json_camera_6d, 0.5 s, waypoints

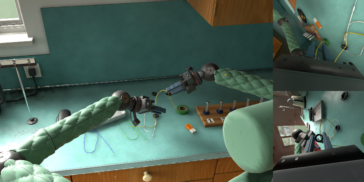R 158 3 1318, -89 43 13, 36 49 80, 28. L 112 92 1267, 86 25 45, -50 21 84, 25. Camera 889, -2 -83 -56
{"right": {"position": [0.158, 0.003, 1.318], "rotation": [-0.280, -0.756, 0.591, 0.357, 0.490, 0.795], "gripper": 0.028}, "left": {"position": [0.112, 0.092, 1.267], "rotation": [-0.115, 0.947, -0.299, -0.496, 0.206, 0.844], "gripper": 0.025}}

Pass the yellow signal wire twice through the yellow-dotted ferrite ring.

{"right": {"position": [0.158, 0.003, 1.320], "rotation": [-0.280, -0.756, 0.592, 0.356, 0.490, 0.795], "gripper": 0.000}, "left": {"position": [0.087, 0.030, 1.285], "rotation": [-0.125, 0.908, -0.400, -0.343, 0.339, 0.876], "gripper": 0.025}}
